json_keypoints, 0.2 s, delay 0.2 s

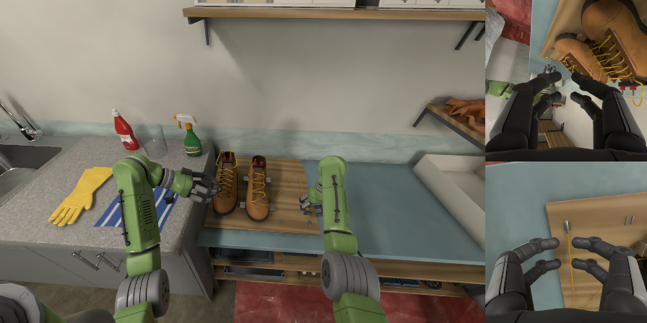R 559 -256 61, -1 0 -100, 8 100 0, 16, tips 18 -16 131, 18 16 131, -18 16 131, -18 -16 131. L 518 136 223, 27 -76 -59, 90 41 -12, 14, tips 19 15 146, 18 -15 147, -18 -15 147, -18 15 146. Base. Camera 116 14 724, 74 4 -67, 6 -100 1
{"right": {"points": [560.0, -255.5, 181.2, 557.7, -273.6, 61.2, 560.5, -237.7, 61.2], "thumb": [18.4, -16.3, 130.8], "index": [18.4, 15.7, 130.6], "middle": [-18.4, 15.5, 130.6], "ring": [-18.4, -16.1, 130.7]}, "left": {"points": [485.8, 227.7, 293.9, 533.2, 143.0, 221.3, 502.4, 129.0, 225.4], "thumb": [18.6, 15.0, 146.3], "index": [18.4, -15.0, 146.7], "middle": [-18.4, -15.0, 146.5], "ring": [-18.4, 15.0, 146.3]}, "base": [0.0, 0.0, 0.000]}

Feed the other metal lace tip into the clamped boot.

{"right": {"points": [560.0, -255.5, 181.1, 557.8, -273.7, 61.2, 560.6, -237.6, 61.1], "thumb": [18.4, -16.6, 131.0], "index": [18.4, 15.3, 130.8], "middle": [-18.4, 15.4, 130.6], "ring": [-18.4, -15.6, 130.8]}, "left": {"points": [461.2, 242.9, 263.8, 517.5, 149.8, 210.5, 486.7, 144.6, 197.6], "thumb": [18.6, 14.2, 146.7], "index": [18.4, -15.1, 146.7], "middle": [-18.4, -15.0, 146.2], "ring": [-18.4, 14.3, 146.7]}, "base": [0.1, -0.1, 0.000]}
